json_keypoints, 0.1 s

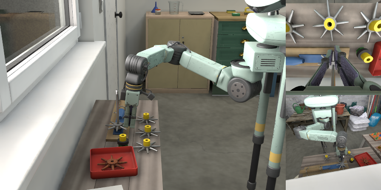R 695 151 55, 12 1 -99, -7 100 0, 6. Base. Camera 521 1411 644, 9 -93 -35, -100 -9 0
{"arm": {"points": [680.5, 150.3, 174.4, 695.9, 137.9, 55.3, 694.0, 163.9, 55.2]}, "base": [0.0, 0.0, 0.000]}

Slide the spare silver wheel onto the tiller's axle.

{"arm": {"points": [680.4, 150.1, 166.4, 695.8, 140.8, 47.3, 694.4, 161.1, 47.3]}}
